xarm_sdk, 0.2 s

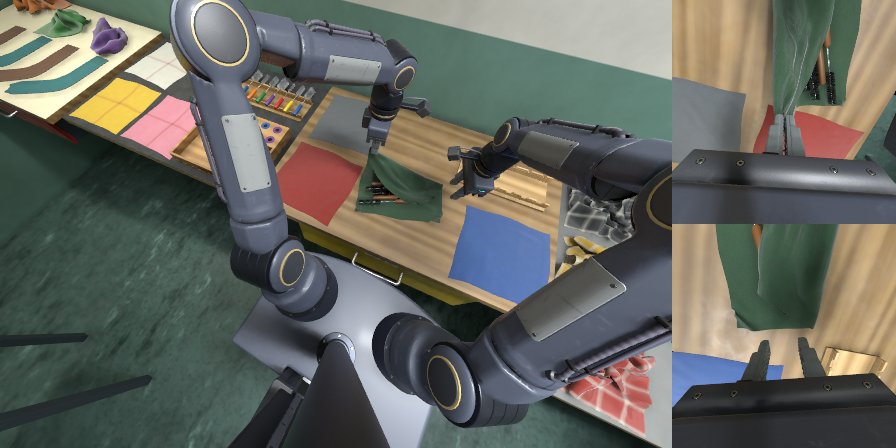R 503 -89 904, 8 12 -99, 92 39 12, 36. L 474 160 959, 0 0 -100, -97 -23 0, 2. Base. Head 30 66. Camera 25 30 1464, 35 20 -92, 50 -87 0
right.set_servo_cartesian([502.6, -89.5, 904.3, 173.3, -4.5, 113.4])
right.set_gripper_position(276)
left.set_servo_cartesian([473.6, 159.8, 958.5, 180.0, 0.2, -76.6])
left.set_gripper_position(16)
base.move(0.0, 0.0, 0.0)
head.move(29.7, 66.1)

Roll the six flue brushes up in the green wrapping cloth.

right.set_servo_cartesian([490.9, -89.3, 899.4, 167.9, -7.3, 121.0])
right.set_gripper_position(183)
left.set_servo_cartesian([473.7, 159.6, 958.7, 180.0, 0.2, -76.6])
left.set_gripper_position(23)
